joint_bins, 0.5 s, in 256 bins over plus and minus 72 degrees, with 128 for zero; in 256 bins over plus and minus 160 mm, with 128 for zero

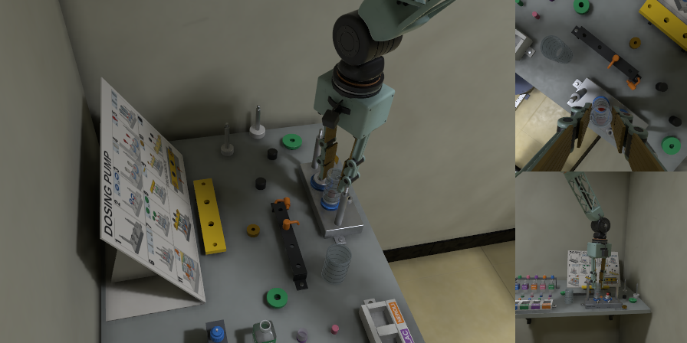R joints 68 38 107 0 35 83, 312 -690 130, 0 0 -100, 49 -87 0, 39. Torso joints 167. Base. Camera 658 -42 885, -18 -66 -73, -98 22 4

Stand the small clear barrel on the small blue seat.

128 129 128 128 126 128 50 128 128 128 128
